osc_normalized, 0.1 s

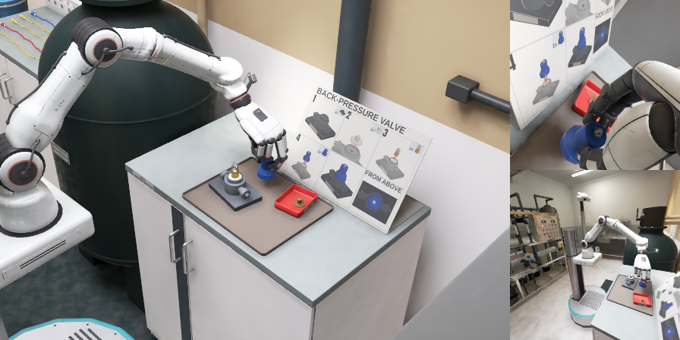R 699 -271 960, 1 -1 -100, 13 -99 1, 28, tips 22 42 176, 34 91 178, 9 90 177, -14 58 84, -30 58 75. Camera -477 -1286 2055, 60 54 -59, 68 -73 2

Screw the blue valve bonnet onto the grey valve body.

[-0.054, 0.008, 0.128, -0.011, 0.006, 0.051, 0.81, 0.000, 0.019, -0.013, 0.000, -0.012, -0.006, 0.000, -0.013, -0.006, 0.000, 0.000, 0.000, 0.000, 0.001, -0.006]
